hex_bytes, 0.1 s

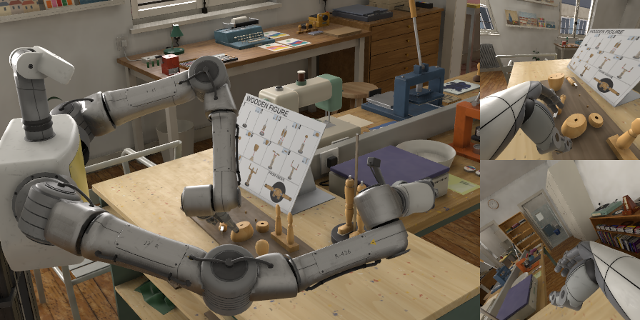R 351 659 1287, 0 39 92, 100 0 0, 39, tips 14 23 134, 26 78 136, 7 78 135, -11 43 71. L -74 861 1527, 52 80 30, 50 0 -87, 59, tips 12 -13 134, 26 -88 135, 7 -88 135, -11 -43 71. Base. Camera 939, -2 40 91, 100 5 0

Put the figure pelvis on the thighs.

800800800800800800A0A8008008008008008008008008008008008008857E382480D7847EF6DF800800800800800800800800800800800800800800800
